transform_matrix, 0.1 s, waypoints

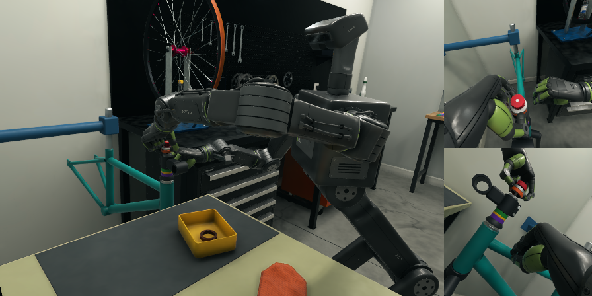R 526 -93 18, 62 36 -70, 61 33 72, 0, tips 14 41 124, 21 51 126, 4 50 125, -12 51 122, -28 53 109. L 526 -6 129, -25 -41 -88, -82 58 -3, 18, tips 17 -23 107, 17 -68 108, 6 -45 62, -10 -43 56, -22 -41 51. Base. Camera 414 896 414, -6 -96 -28, -100 4 6
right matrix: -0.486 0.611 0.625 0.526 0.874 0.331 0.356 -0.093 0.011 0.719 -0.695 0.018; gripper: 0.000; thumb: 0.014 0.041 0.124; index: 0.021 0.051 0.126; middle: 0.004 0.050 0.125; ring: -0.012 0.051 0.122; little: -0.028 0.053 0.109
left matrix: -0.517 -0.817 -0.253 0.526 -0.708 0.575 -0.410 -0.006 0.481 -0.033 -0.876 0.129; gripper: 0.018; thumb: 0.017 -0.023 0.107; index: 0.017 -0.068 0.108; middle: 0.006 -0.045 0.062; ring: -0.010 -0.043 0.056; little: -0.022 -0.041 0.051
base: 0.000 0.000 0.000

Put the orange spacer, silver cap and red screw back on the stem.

right matrix: -0.483 0.618 0.620 0.526 0.876 0.331 0.352 -0.092 0.012 0.713 -0.701 0.018; thumb: 0.015 0.044 0.123; index: 0.020 0.048 0.124; middle: 0.004 0.049 0.125; little: -0.028 0.054 0.109
left matrix: -0.518 -0.817 -0.253 0.526 -0.708 0.575 -0.409 -0.006 0.480 -0.033 -0.877 0.126; gripper: 0.004; thumb: 0.017 -0.034 0.103; index: 0.019 -0.055 0.102; ring: -0.011 -0.043 0.056; little: -0.021 -0.041 0.051
